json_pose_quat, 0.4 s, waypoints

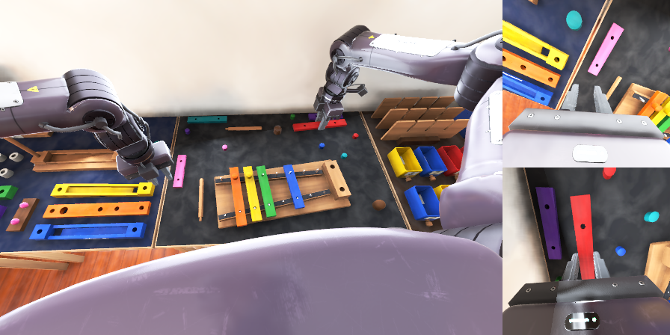R 570 -360 806, 0 0 -100, -100 6 0, 27. L 415 188 862, 0 0 -100, 23 -97 0, 30. Base. Camera 123 -14 1364, 48 -9 -87, -19 -98 0
{"right": {"position": [0.570, -0.360, 0.806], "rotation": [0.000, -0.684, 0.729, -0.001], "gripper": 0.027}, "left": {"position": [0.415, 0.188, 0.862], "rotation": [0.001, -0.993, -0.118, 0.000], "gripper": 0.030}, "base": [0.000, 0.000, 0.000]}

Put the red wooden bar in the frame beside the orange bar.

{"right": {"position": [0.515, -0.263, 0.859], "rotation": [0.001, -0.816, 0.578, 0.001], "gripper": 0.001}, "left": {"position": [0.415, 0.189, 0.862]}}
